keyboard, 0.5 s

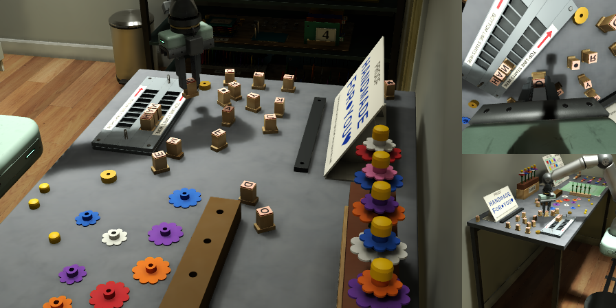R -107 574 1216, 1 100 0, 84 -1 55, 23. Base. Camera 668, -1 53 85, 100 3 0

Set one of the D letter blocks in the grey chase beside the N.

> a63 f3 s2 e41 x23
